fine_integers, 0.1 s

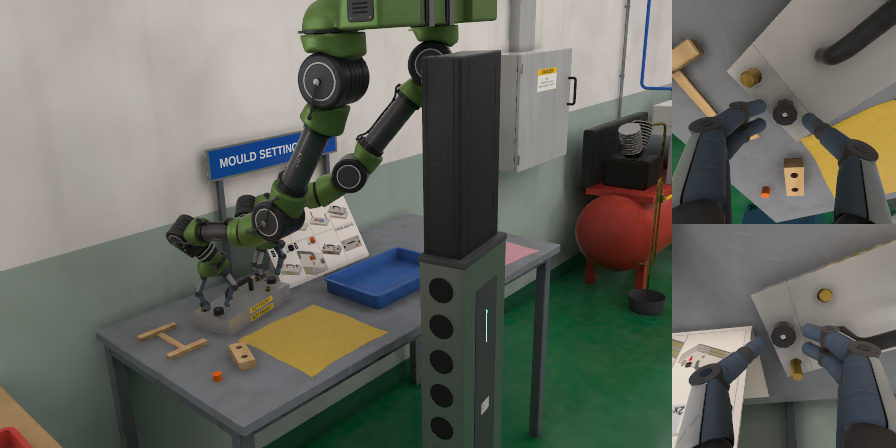R 577 -48 84, 0 2 -100, 15 99 1, 39, tips 0 -29 145, 12 28 146, -12 27 147. L 558 205 85, 1 1 -100, -65 -76 -1, 39, tips 0 29 145, 12 -28 147, -12 -27 147. Base. Camera -740 1349 833, 57 -76 -30, -81 -59 -5
57692,-4779,8443,-2392,-31298,-237,3883,0,-2852,14507,1151,2758,14616,-1152,2724,14664,55828,20481,8504,-29408,10785,-143,3891,0,2860,14546,1152,-2750,14694,-1152,-2731,14654,0,0,0

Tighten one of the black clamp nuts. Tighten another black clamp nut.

57428,-4874,8577,7929,-30376,-91,3896,0,-2930,14500,1152,2768,14609,-1151,2706,14669,55597,20388,8577,-31302,2118,-3,3914,0,2853,14550,1152,-2740,14700,-1151,-2751,14659,18,-4,-3
